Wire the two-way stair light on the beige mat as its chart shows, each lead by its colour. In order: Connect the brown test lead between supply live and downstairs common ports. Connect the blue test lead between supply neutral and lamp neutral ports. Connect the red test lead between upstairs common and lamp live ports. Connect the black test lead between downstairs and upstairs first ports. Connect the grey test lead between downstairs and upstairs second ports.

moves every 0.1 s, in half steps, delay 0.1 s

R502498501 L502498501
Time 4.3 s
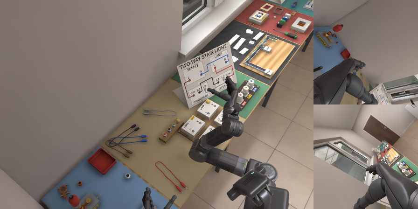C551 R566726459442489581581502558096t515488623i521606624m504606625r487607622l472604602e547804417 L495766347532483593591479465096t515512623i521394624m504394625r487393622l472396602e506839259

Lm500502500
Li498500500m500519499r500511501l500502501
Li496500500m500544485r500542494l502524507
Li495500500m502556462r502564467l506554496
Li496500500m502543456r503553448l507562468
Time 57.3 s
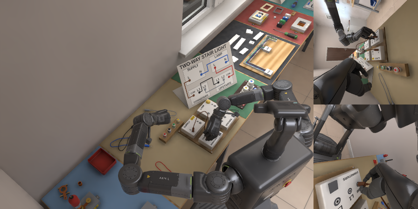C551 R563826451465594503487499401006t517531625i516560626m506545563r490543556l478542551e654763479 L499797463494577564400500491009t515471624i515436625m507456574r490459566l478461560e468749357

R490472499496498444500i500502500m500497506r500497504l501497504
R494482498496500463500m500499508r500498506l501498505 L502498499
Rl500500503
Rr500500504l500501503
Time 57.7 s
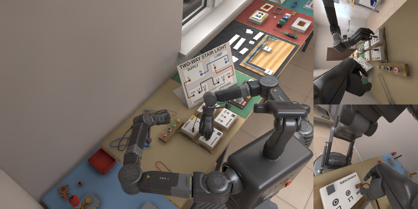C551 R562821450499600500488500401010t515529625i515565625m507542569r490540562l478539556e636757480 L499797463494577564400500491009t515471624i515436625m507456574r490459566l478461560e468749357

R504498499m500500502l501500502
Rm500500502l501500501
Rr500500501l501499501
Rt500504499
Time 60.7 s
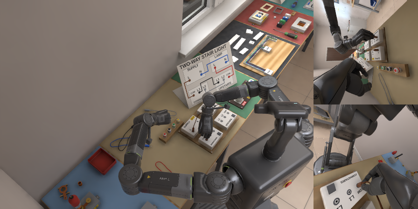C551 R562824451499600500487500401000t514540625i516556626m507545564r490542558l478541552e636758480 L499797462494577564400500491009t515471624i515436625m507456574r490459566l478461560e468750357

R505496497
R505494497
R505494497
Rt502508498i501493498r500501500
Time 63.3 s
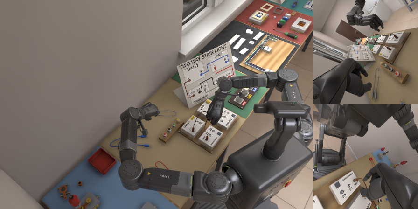C551 R570800462485599506466500406010t515529625i515565626m506543574r490540566l479539560e656747481 L485791464504593535418524447009t515471624i515436625m507456574r490459566l478461560e468746360

R500446565515546527500 L457478506464454460500
R494452563517546526500 L459482505464454460500
R492454562519546527500 L457482504464454460500
R491456564522546525500 L455482503466452461500
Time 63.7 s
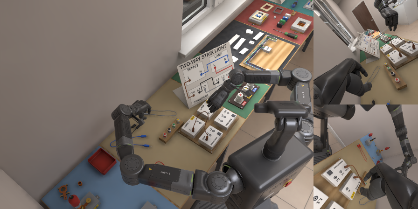C551 R569790475472593522439501421010t515529625i515565626m506543574r490540566l479539560e670743478 L477788464522596516446526420009t515471624i515436625m507456574r490459566l478461560e469743363

R489454566522546523500 L455480505465452463500
R486454567523544521500e519474493 L451480504465452463500
R486454569523540519500 L447480503464454460500
R487456565523536515500 L447480503469458464500
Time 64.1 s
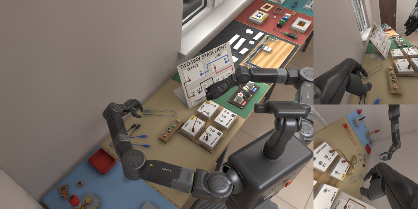C551 R566781489469584545418500443010t515529625i515565626m506543574r490540566l479539560e676740476 L469784465544590505481514403009t515471624i515436625m507456574r490459566l478461560e470742368

R487460557518528510500 L453478503475468472500e516506538
R491474539511518505500 L466484500484478483500
R496488520
hold
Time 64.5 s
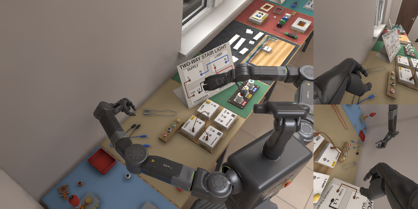C551 R564775500473577558410500457010t515529625i515565626m506543574r490540566l479539560e675737476 L461781465559581502502501400009t515471624i515436625m507456574r490459566l478461560e472742375

hold
R503498497
hold
hold
R502500499
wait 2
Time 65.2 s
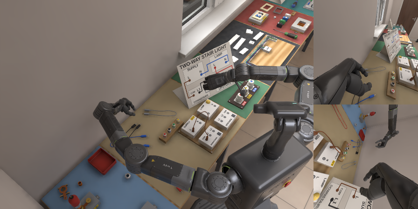C551 R564774500473577558410500457010t515529625i515565626m506543574r490540566l479539560e675737476 L461781465559581502502501400009t515471624i515436625m507456574r490459566l478461560e473742375

hold
R502502499 L501502498
R502512499e499534504 L501512498498500499500e502534507
R502526499e496564505 L502528499e500564506
R501542498e496584507 L502544499e499584504
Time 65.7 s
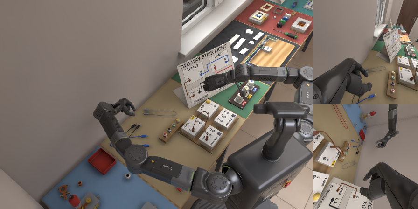C551 R564776500473577558410500457010t515529625i515565626m506543574r490540566l479539560e675739476 L461782465559581501502500400009t515471624i515436625m507456574r490459566l478461560e473744375

R500554500500500500500e496588507 L500554500e499586504
R501558498e496588507 L501558498e497586503
R501552498e496580507 L502552499e497578503
R502544499500500500500e496568507 L502544499e495570503
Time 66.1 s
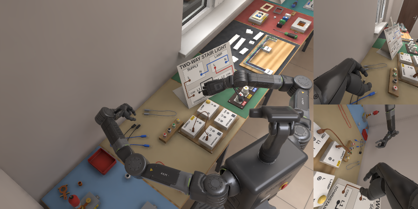C551 R564787500473577558410500457010t515529625i515565626m506543574r490540566l479539560e675756477 L461793465559581501502500400009t515471624i515436625m507456574r490459566l478461560e472761376

R502542499e496566507 L502540499e495568503
R502544499e496566507 L502544499e495568503
R500544500e493566508 L502542499e495566503
R500542500e493564508 L501542498e494564505
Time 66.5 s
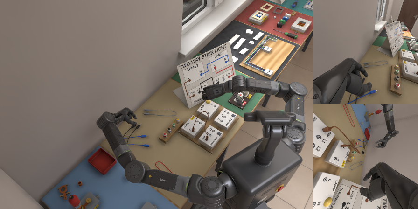C551 R564796500473577558410500457010t515529625i515565626m506543574r490540566l479539560e674769478 L461802465559581501502500400009t515471624i515436625m507456574r490459566l478461560e471775376

R501540498e493562508 L501540498e494564505
R501538498e495562509 L502538499e494564505
R502538499e495564509 L502538499e494568505
R502538499e493570510 L502536499e494572507
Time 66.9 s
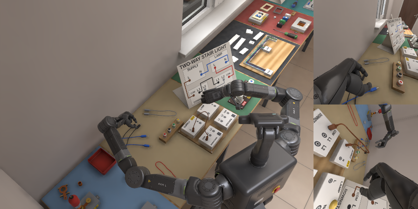C551 R564804501473577558410500457010t515529625i515565626m506543574r490540566l479539560e673781480 L461811465559581501502500400009t515471624i515436625m507456574r490459566l478461560e470787376

R503530497e490570512 L503528497e493572508
R501516496e489556509 L503514497e497556510
R503502497502500501500e493532504 Le502532509
L502494499
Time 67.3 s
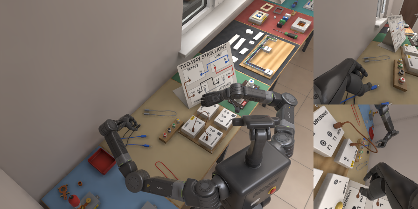C551 R564810501473577558410500457010t515529625i515565626m506543574r490540566l479539560e672794482 L461816465559581501503500400009t515471624i515436625m507456574r490459566l478461560e469801377

hold
hold
hold
hold
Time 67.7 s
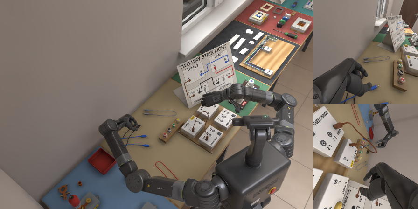C551 R564809500472576558410500457010t515529625i515565626m506543574r490540566l479539560e672795482 L461815465559581501502500400009t515471624i515436625m507456574r490459566l478461560e469802377

Le497492495
R501498498 Le492478485
Le487468480
Le487466481
